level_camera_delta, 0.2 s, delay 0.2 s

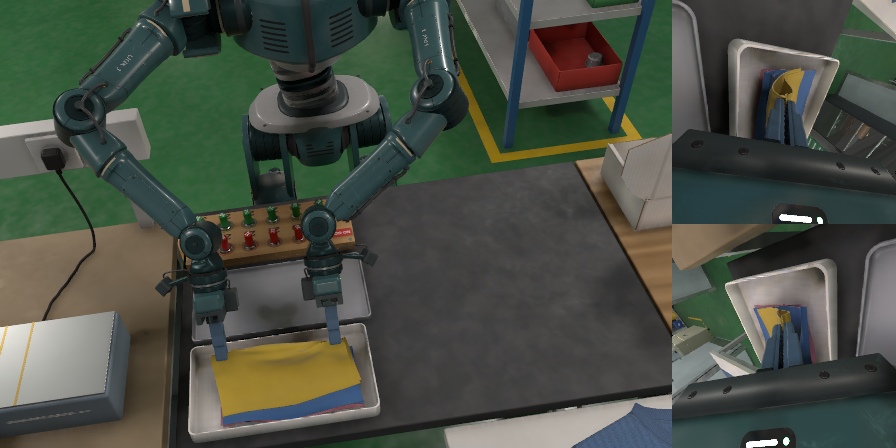R -282 1032 697, 8 81 -57, -9 58 81, 2. L -78 1031 721, 8 81 -59, 9 -59 -80, 3. Base. Camera 1097, -5 72 70, 100 7 0

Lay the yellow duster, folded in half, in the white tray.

R499511511504500500498 L499511510503500501497 B500500500
